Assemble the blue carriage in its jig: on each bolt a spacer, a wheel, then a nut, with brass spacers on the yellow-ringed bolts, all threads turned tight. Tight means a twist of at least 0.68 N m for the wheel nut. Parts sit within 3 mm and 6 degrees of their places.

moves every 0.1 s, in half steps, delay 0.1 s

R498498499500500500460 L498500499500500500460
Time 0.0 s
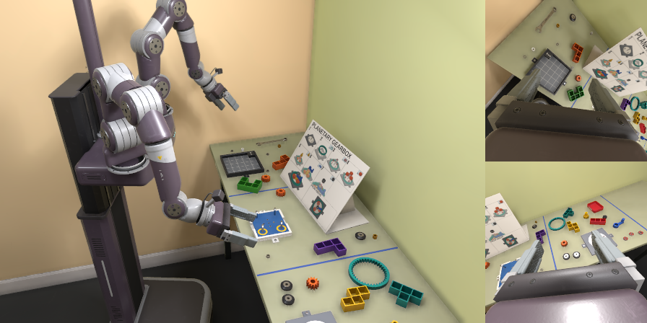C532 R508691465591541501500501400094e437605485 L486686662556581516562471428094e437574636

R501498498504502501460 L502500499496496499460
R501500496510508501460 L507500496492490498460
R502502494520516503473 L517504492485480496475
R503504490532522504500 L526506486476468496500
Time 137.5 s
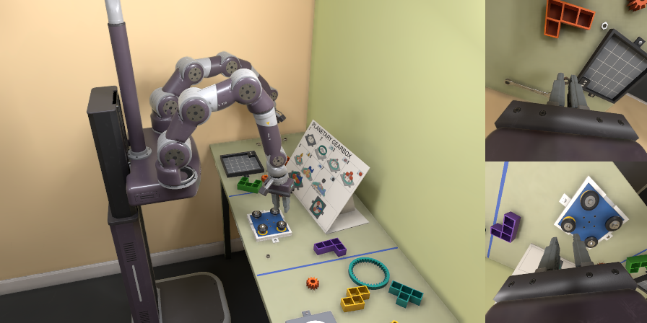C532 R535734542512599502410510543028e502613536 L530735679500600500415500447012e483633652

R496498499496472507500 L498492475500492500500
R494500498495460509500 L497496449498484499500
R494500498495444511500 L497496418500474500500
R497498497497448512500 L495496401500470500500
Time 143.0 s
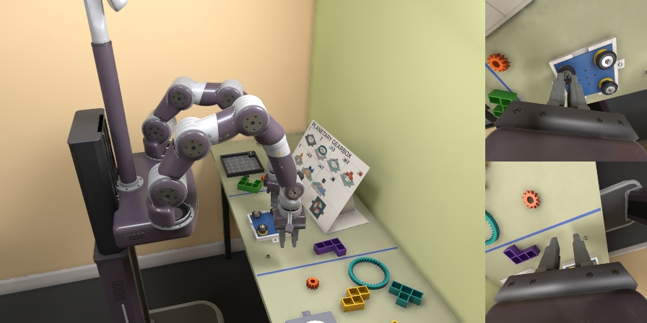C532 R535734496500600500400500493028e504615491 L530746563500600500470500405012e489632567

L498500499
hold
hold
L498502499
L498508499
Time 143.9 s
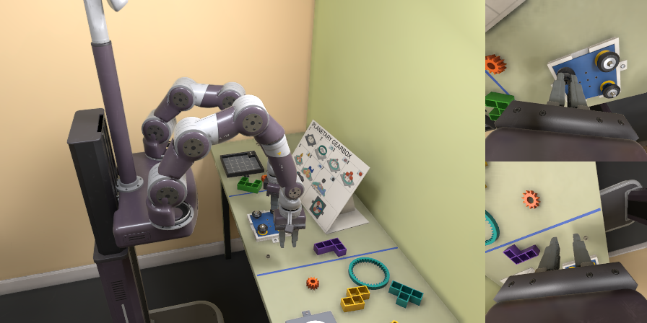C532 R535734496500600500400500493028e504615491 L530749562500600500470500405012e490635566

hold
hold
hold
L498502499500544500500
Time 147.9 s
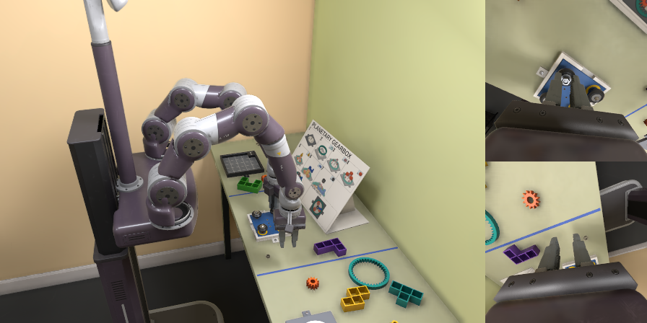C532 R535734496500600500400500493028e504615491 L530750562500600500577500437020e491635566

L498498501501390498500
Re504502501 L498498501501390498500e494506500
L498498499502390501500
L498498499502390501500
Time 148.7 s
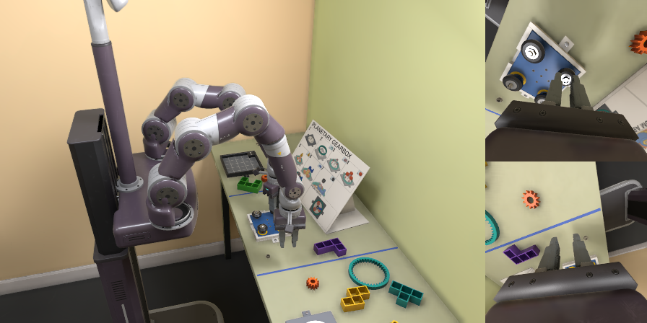C532 R535734496500600500400500493028e504615491 L530750562500600500556500583020e490635566

L498498501500390500500
L498498499500390500500
L498498499500390500500
L498498499502390501500
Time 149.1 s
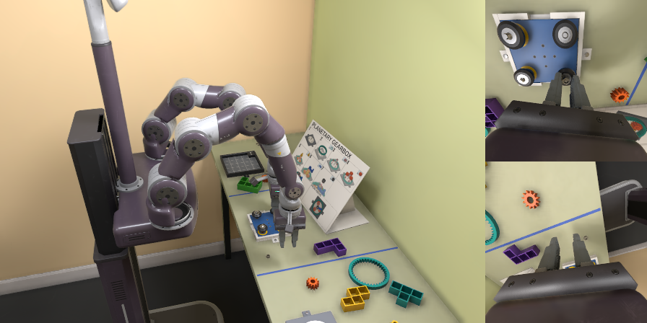C532 R535734496500600500400500493028e504615491 L530749562500600500476500597020e491635566

L498498501502390501500
L498498501501390498500
L498498499501390498500
L498498499501390498500
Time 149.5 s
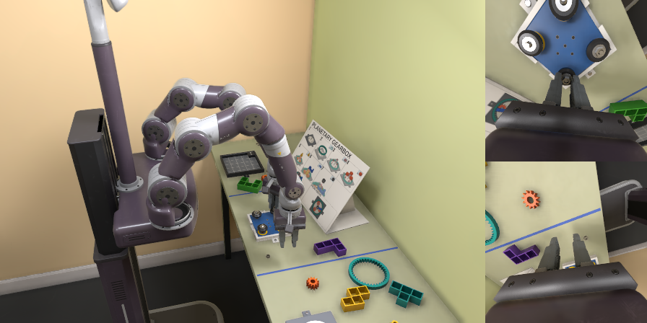C532 R535734496500600500400500493028e504615491 L530749562500600500412500548020e491635566

L498498499500390500500
L498498501500392500500
L498498501502390501500
L498498499502390499500
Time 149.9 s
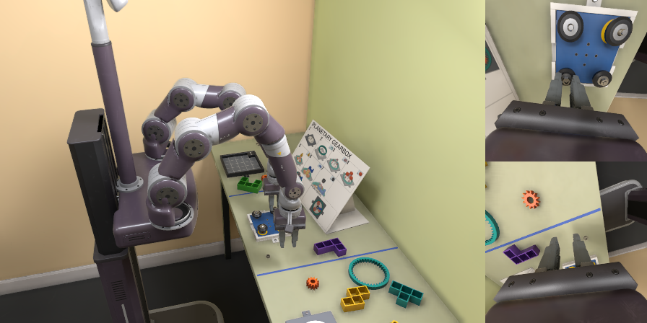C532 R535734496500600500400500493028e504615491 L530749562499600500406499467020e491635566

L498498499501398498500
L498498501500436500500
L498498501500478500500
hold
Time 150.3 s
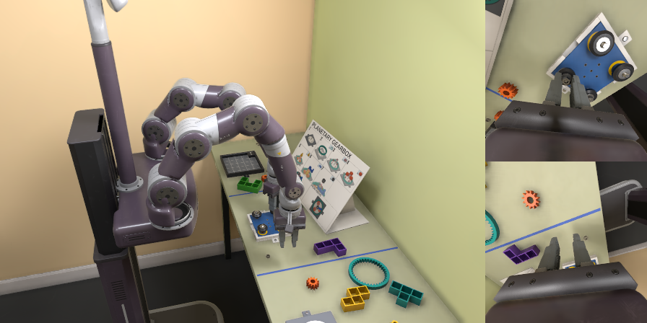C532 R535734496500600500400500493028e504615491 L530749562500600500433500426020e491635566

hold
L500498500500500500480
hold
hold
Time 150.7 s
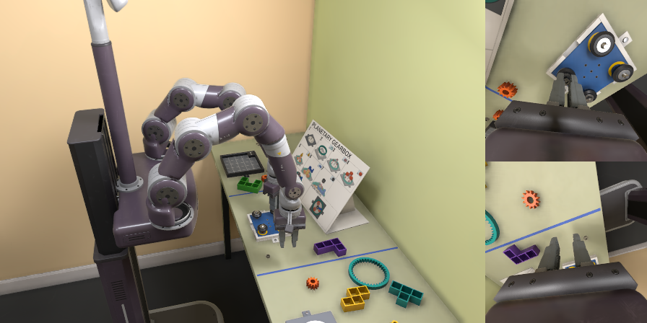C532 R535734496500600500400500493028e504615491 L530749562500600500433500426012e491635566

hold
L498500499500524500500
L498500499500564500500
L498500499498592499500
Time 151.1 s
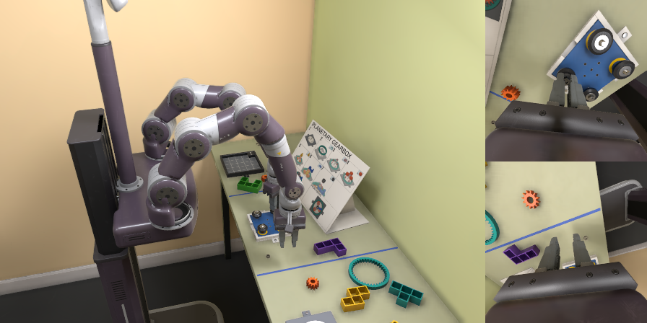C532 R535734496500600500400500493028e504615491 L530749562500600500418500443012e491635566

L498500499498602499500
L498500499498602499500
L498500499500602500500
L498500499500602500500
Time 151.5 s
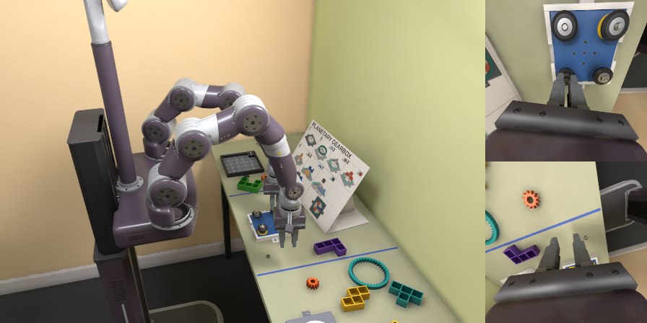C532 R535734496500600500400500493028e504615491 L530749562500600500401500517012e491635566

L498500499498602499500
L498500499498602501500
L498500499499602502500
L498500499500602500500
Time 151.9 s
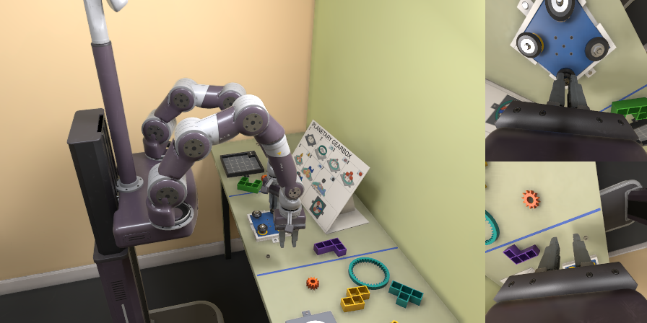C532 R535734496500600500400500493028e504615491 L530749562500600500441500581012e491635566

L498500499498604499500
L498500499498604501500
L498500499499602502500
L498500499500602500500
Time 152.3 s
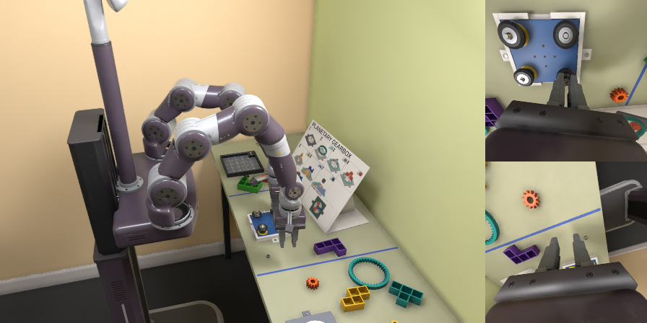C532 R535734496500600500400500493028e504615491 L530749562500600500515500599012e491635566

L498500499498602499500
L498500499498602501500
L498500499499602502500
L498500499500602500500
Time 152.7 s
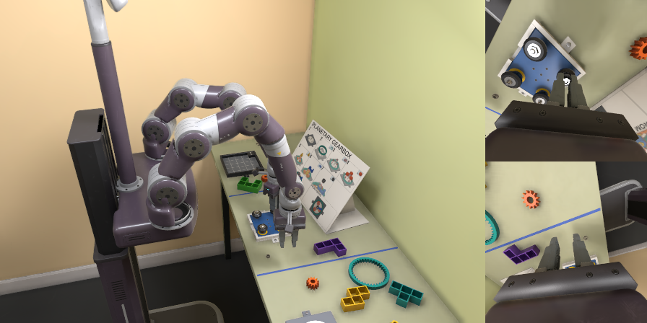C532 R535734496500600500400500493028e504615491 L530749562500600501580500560012e491635566

L498500499498602499500
L498500499498602501500
L498500499498602501500
L498500499500602500500
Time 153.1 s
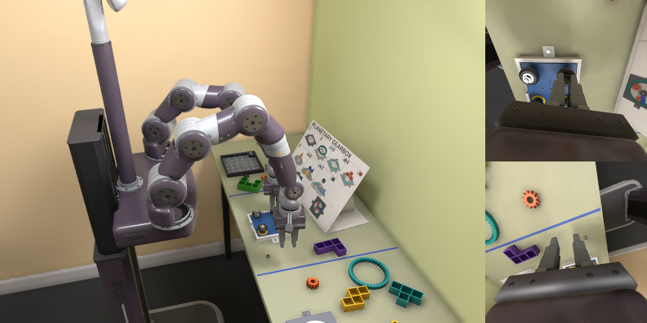C532 R535734496500600500400500493028e504615491 L530749562500600500599500487012e491635566

L498500499500602500500
L498500499499602502500
L498500499498602501500
L498500499498602499500
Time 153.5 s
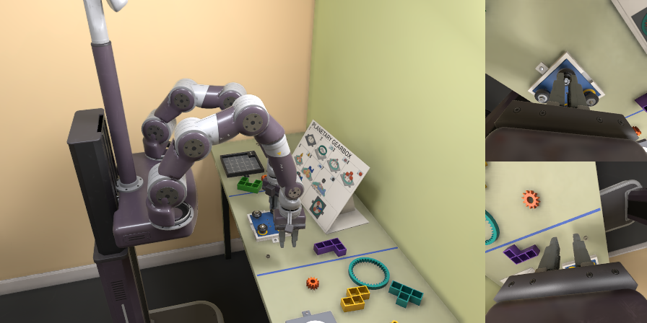C532 R535734496500600500400500493028e504615491 L530750562500600500562500422012e491635566

L498500499500604500500
Re502502501 L498500499500580500510e496508501
L498500499498538499508
hold
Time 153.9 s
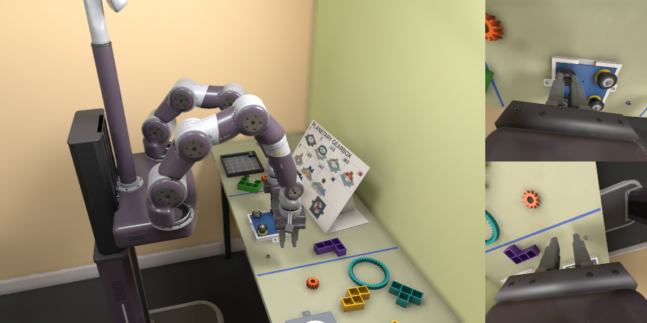C532 R535734496500600500400500493028e504615491 L530750562500600500511500401022e490635566

L498498501500500500500
L498498501500474500500
L498498499500430500500
L498498499502400501500
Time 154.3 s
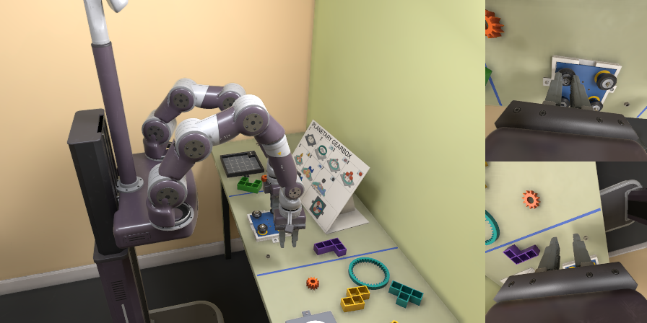C532 R535734496500600500400500493028e504615491 L530750562500600500534500406020e490635566

L498498501502392501500
L499498502501390498500
L500498500501390498500
L498498499502390501500
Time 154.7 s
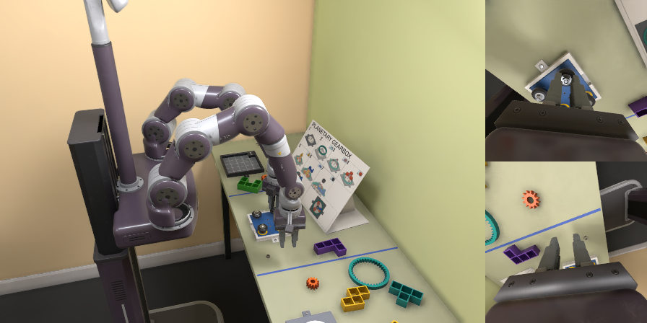C532 R535734496500600500400500493028e504615491 L530750562500600500592500462020e490635566

L498498499502390501500
L498498501501390498500
L498498501501390498500
L498498501500390500500
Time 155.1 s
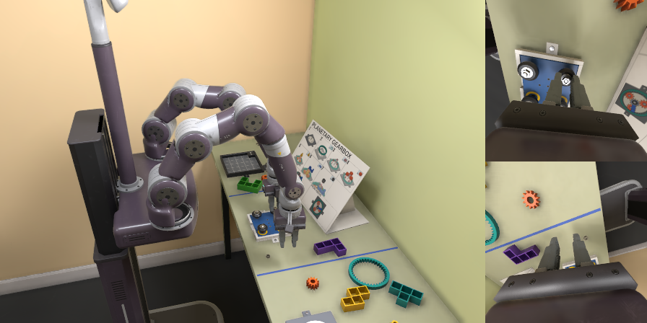C532 R535734496500600500400500493028e504615491 L530750562500600500590500543020e490635566

L498498499500390500500
L498498499500390500500
L498500499500390500500
L498500501502390501500
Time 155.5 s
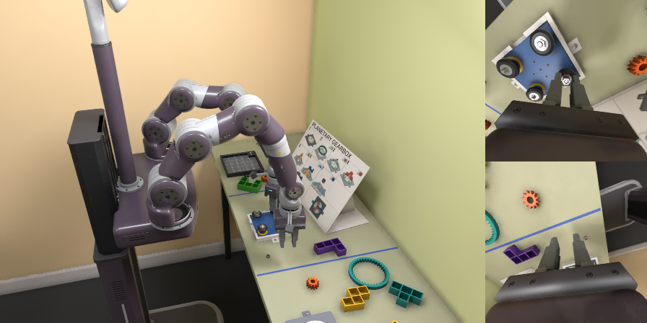C532 R535734496500600500400500493028e504615491 L530750562500600500529500596020e491635566

L498498501502390501500
L498498499501390498500
L498498499501390498500
L498498499500390500500
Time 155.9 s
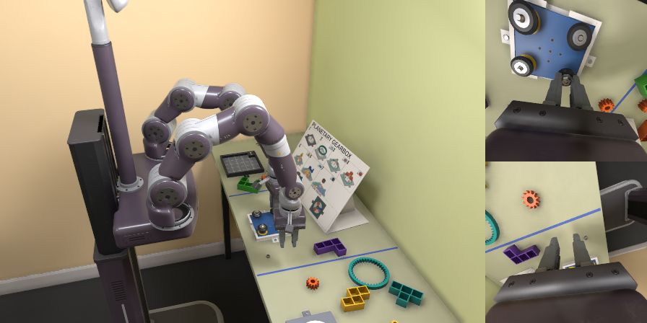C532 R535734496500600500400500493028e504615491 L530750562500600500449500586020e491635566

L498498501500390500500
L498498501500390500500
L498498499501390498500
L498498499502390499500
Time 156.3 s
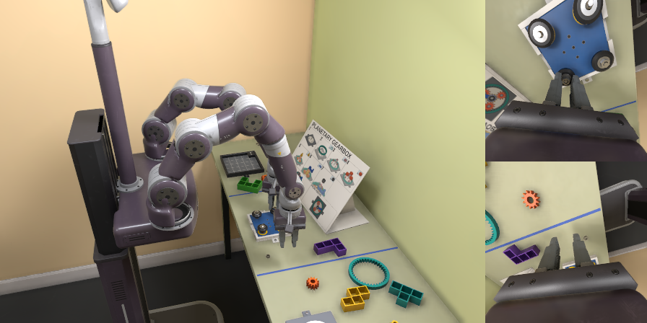C532 R535734496500600500400500493028e504615491 L530750562500600500402500520020e491635566

L498498499502390501500
L500500500500390500500
L498500501501392498500
L498498501501416498500
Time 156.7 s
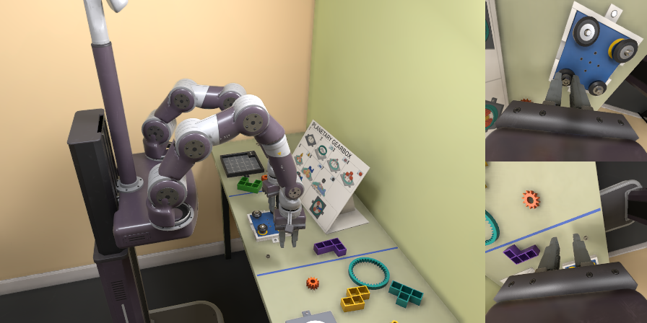C532 R535734496500600500400500493028e504615491 L530750562500600500419500441020e491635566

L498498501500458500500
hold
hold
L498498499500516500500
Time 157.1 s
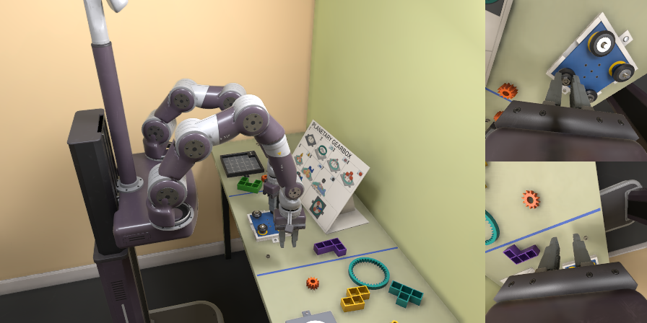C532 R535734496500600500400500493028e504615491 L530750562500600500431499427020e491635566

L498498499500526500480
L498498499501520498500
hold
hold
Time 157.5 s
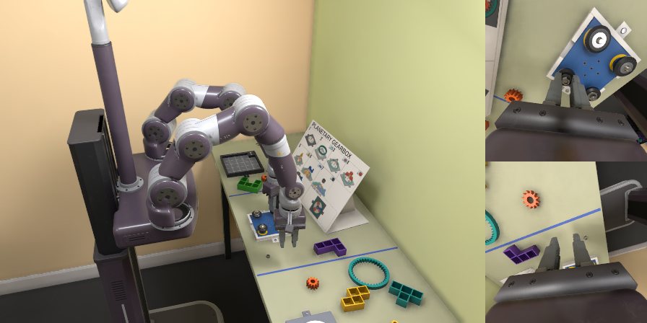C532 R535734496500600500400500493028e504615491 L530750562500600500422500437020e491635566

hold
hold
hold
hold
L498498501500508500500
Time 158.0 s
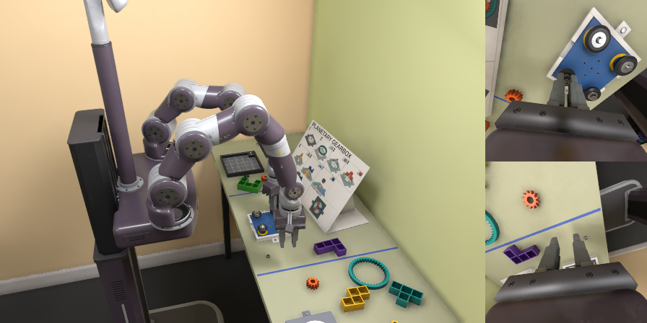C532 R535734496500600500400500493028e504615491 L530750562500600500422500437012e491635566

L498498501499544502500
L498498501499584502500
L498498499498604499500
L498498499498608499500
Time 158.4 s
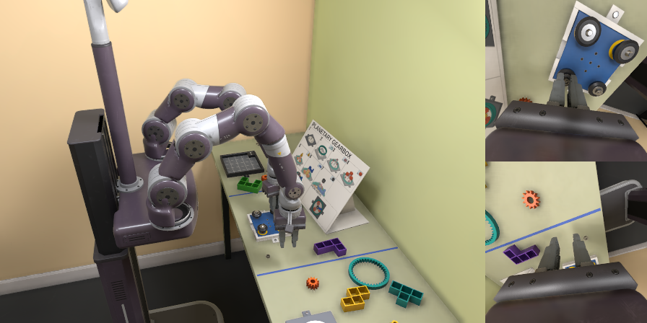C532 R535734496500600500400500493028e504615491 L530750562500600500403500475012e491635566

L498498501499608502500
L498498501499606502500
L498498499499606502500
L498498499499608502500
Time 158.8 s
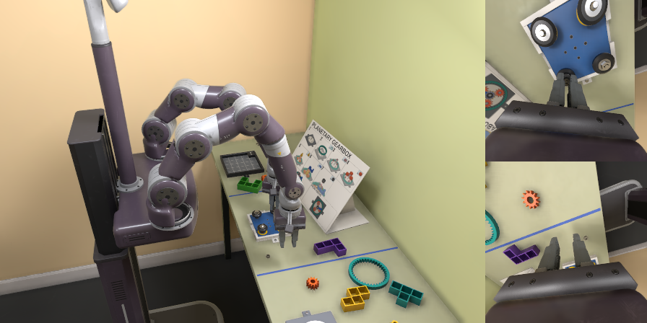C532 R535734496500600500400500493028e504615491 L530750562500600500415500553012e491635566

L498498499499608502500
L498498499499608502500
L498498499499606502500
L498498499498606501500
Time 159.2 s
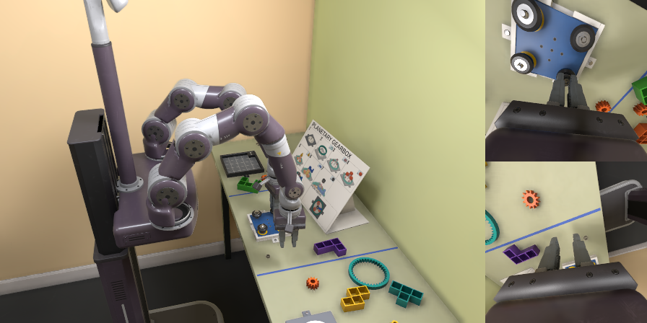C532 R535734496500600500400500493028e504615491 L530750562500600500481500598012e491635566

L498498499498608499500
L498498499500608500500
L498498499500608500500
L498498499498608499500
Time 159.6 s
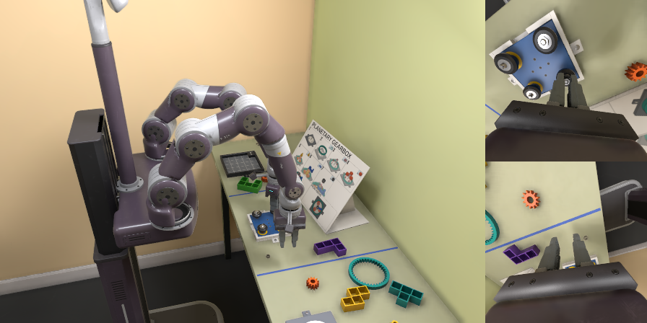C532 R535734496500600500400500493028e504615491 L530750562500600501558500581012e491635566

L498498499498606501500
L498498499499606502500
L498500499500608500500
L498500499498608499500
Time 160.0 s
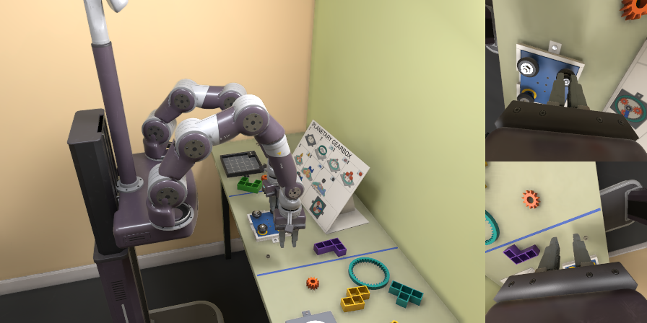C532 R535734496500600500400500493028e504615491 L530750563500600501599500514012e491635566

L498500499498606501500
Re504502501 L498500499499606502500e496506501
L498500499500608500500
L498500499498608499500
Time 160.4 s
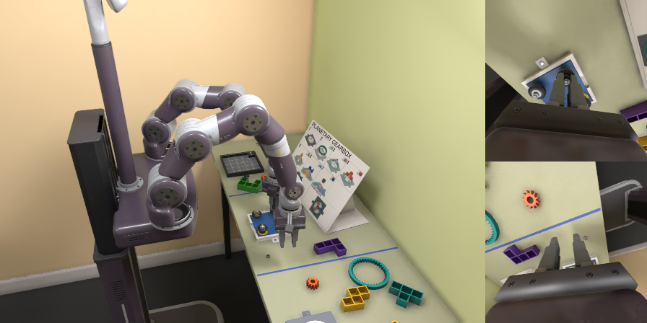C532 R535734496499600500400499493028e505615491 L530750562500600500578500438012e491635566

L498500499498608501500
L498500499499600502510
L498500499500562500508
hold
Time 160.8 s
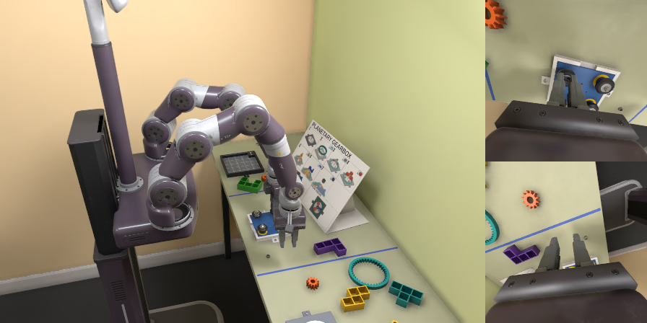C532 R535734496500600500400500493028e505615491 L530750562500600500515500401022e491635566

L498498501498502499500
L498496501498492499500
L498498499500454500500
L498498499502412501500
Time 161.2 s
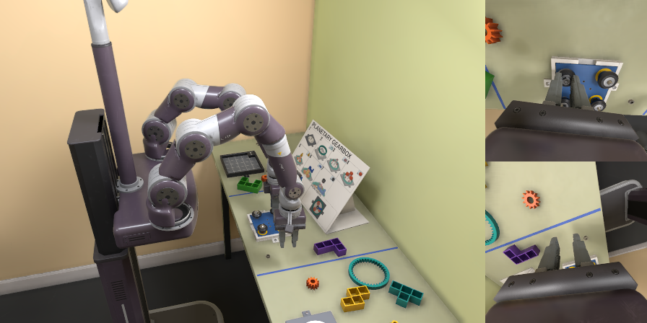C532 R535734496500600500400500493028e505615491 L530750562500600500518500402020e491635566

L498498499502394501500
L498498501501392498500
L498498501501392498500
L498498501500392500500
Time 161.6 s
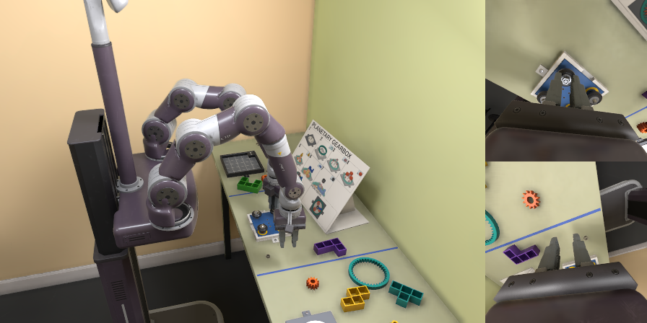C532 R535734496500600500400500493028e505615491 L530750562500600500582500443020e491635566

L500498500500392500500
L500498500502390501500
L498498499502390501500
L498500501501392498500
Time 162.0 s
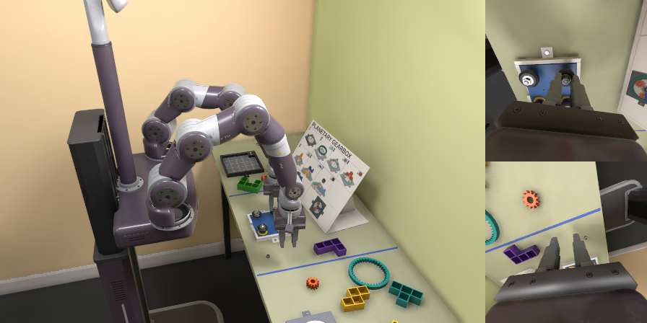C532 R535734496500600500400500493028e505615491 L530750562500600500598500521020e491635566

L498500501501392498500
L498498501500392500500
L498498499500392500500
L498498499500392500500
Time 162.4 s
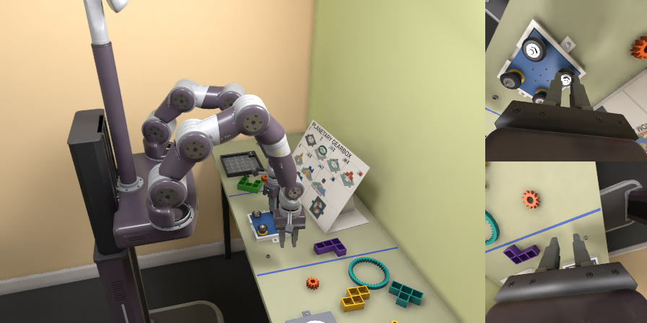C532 R535734496500600500400500493028e505615491 L530750562500600500551500586020e491635566

L498498499500392500500
L498498501502390501500
L498498501502390501500
L498498499501392498500
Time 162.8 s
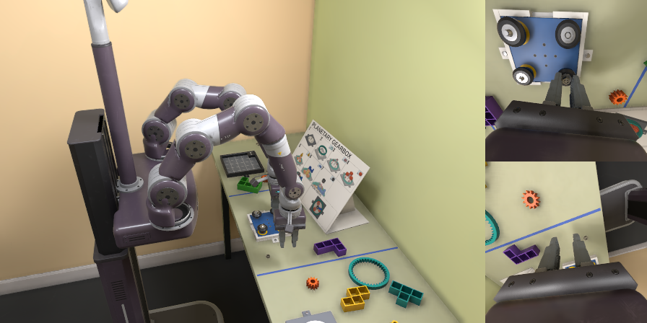C532 R535734496500600500400500493028e505615491 L530750562499600500471499596020e491635566

L498500499501392498500
L498500499500392500500
L498498501500392500500
L498498501501392498500
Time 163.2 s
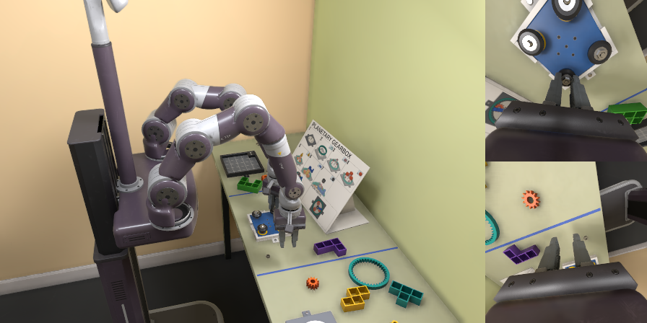C532 R535734496500600500400500493028e505615491 L530750562499600500411499545020e491635566

L498498499501390498500
L498498499500390500500
L498498499500392500500
L498498501502400501500
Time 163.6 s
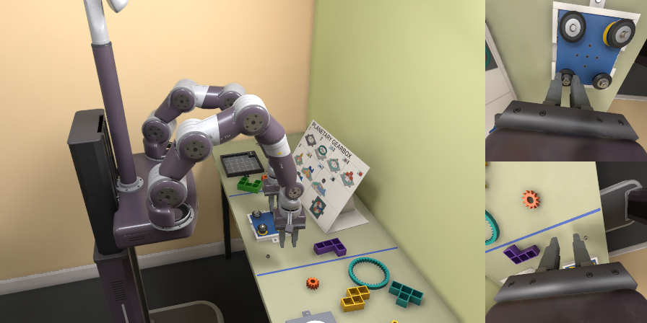C532 R535734496500600500400500493028e505615491 L530750562500600499407500464020e491635566

L498498501502438501500
L498498499501478498500
hold
hold
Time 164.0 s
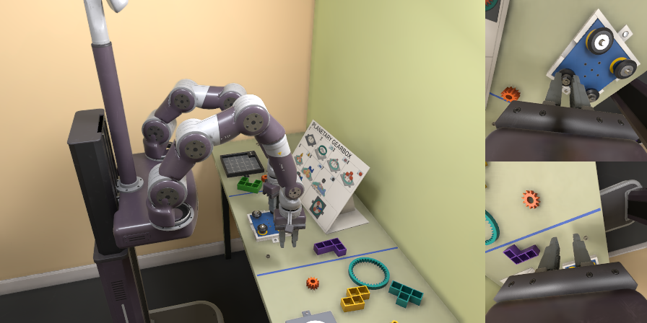C532 R535734496500600500400500493028e505615491 L530750562500600500427500432020e491635566

L498498501500500500480
hold
hold
hold
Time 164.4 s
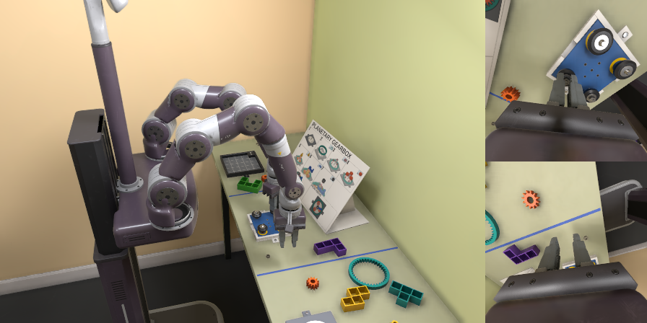C532 R535734496500600500400500493028e505615491 L530750562500600500427500432012e491635566

L498498501500508500500
L498498501500546500500
L498500499500586500500
L498500499499606502500
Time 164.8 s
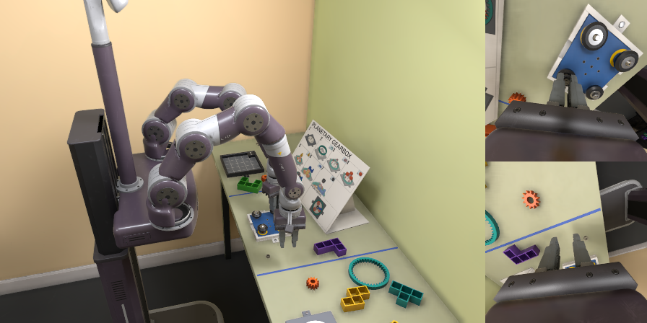C532 R535734496500600500400500493028e505615491 L530750562500600500408500460012e491635566

L498500501499608502500
L498500501498608501500
L498500501498608501500
L498500501500608500500
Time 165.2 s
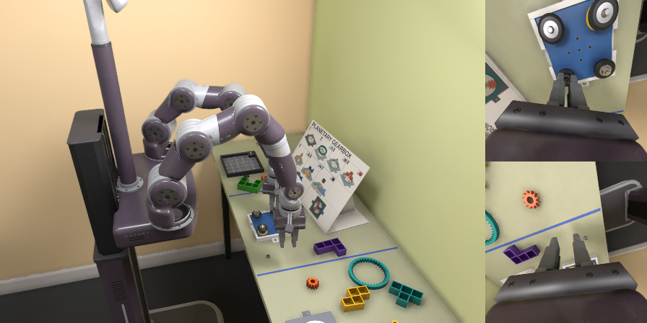C532 R535734496500600500400500493028e505615491 L530750562500600500408500540012e491635566

L498500501500608500500
L498500499499610502500
L498500499500610500500
L500500500498608499500
